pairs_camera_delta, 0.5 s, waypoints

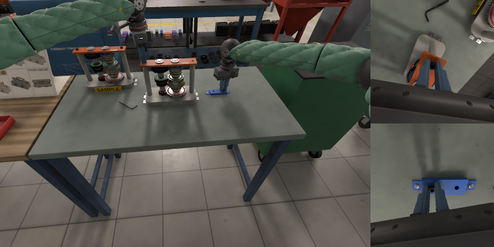R 199 -182 937, 0 70 72, -95 22 -22, 12. L -178 -273 762, 0 70 72, -31 -68 66, 12. Base. Head -6 45. Camera 573, 0 -69 -72

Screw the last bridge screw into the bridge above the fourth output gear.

R: position x=+0 y=-14 z=-14 rotation rx=+0.1 ry=+0.1 rz=+0.0 grip=-12 | L: position x=+0 y=+0 z=+1 rotation rx=+0.1 ry=-0.1 rz=+0.1 grip=-12 | base forward=+0 left=+0 turn_left=+0.0
